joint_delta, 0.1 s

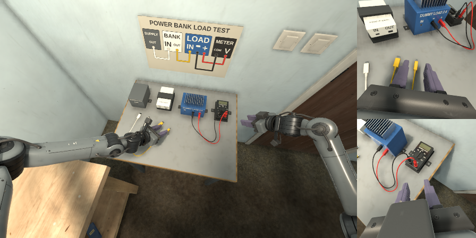R joints 19 48 -13 93 -64 -21 54, 566 -333 152, 51 36 -78, 57 -82 -1, 36. L joints 74 38 -124 95 7 -18 -96, 550 88 68, 56 -53 -63, -69 -73 0, 36. Torso joints 577. Base. Head 0 62. Camera 224 0 809, 47 0 -88, 0 -100 0

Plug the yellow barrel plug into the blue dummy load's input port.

L482477505468506502504490 B500500500
